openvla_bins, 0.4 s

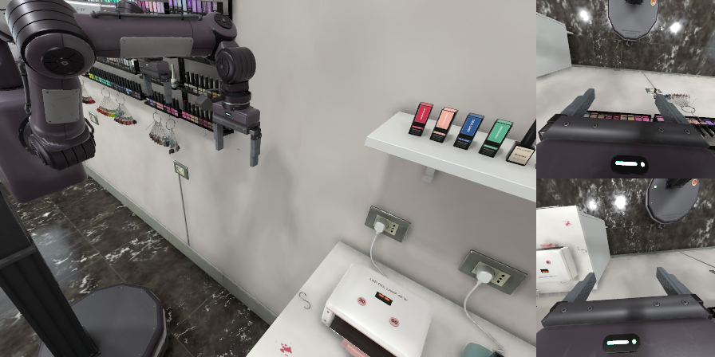R -81 -65 681, -6 84 54, -78 -38 50, 110. L -395 -300 973, -6 84 55, -78 -38 50, 110. Camera 709, 6 -84 -54

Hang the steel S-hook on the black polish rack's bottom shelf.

127 151 143 128 128 128 255 127 151 143 128 128 128 255
